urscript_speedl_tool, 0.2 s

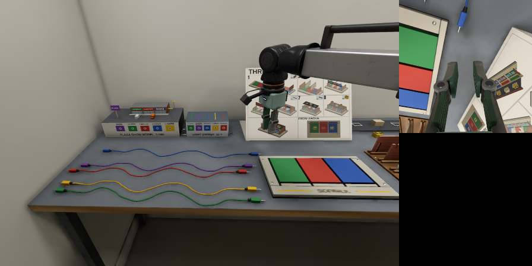R 233 313 579, 7 100 2, -29 0 96, 21. Base. Camera 421, -2 49 87, 100 3 0

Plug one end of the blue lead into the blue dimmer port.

speedl(in_tool([0.068, -0.005, 0.048, 0.04, 0.00, 0.72]), a=5)
rq_move(198)
set_base([0.000, 0.000, 0.00])
